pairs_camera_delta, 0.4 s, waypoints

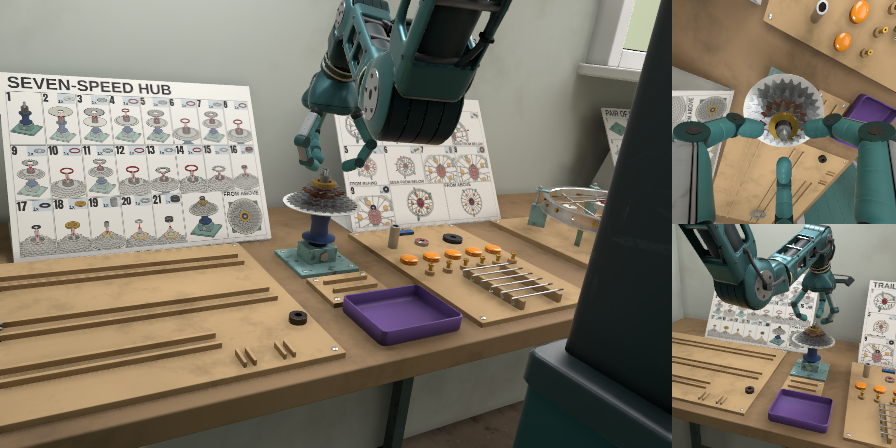R -16 -92 919, -11 94 31, 40 33 -85, 49, tips 0 -33 138, 28 16 138, -28 16 138. Base. Camera 367, 11 -94 -32

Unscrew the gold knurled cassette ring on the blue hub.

position x=-3 y=+27 z=+9 rotation rx=+0.1 ry=+2.2 rz=+0.6 thumb thumb_x=+0 thumb_y=+1 thumb_z=+0 index index_x=+0 index_y=+0 index_z=-1 middle middle_x=+0 middle_y=+0 middle_z=+0
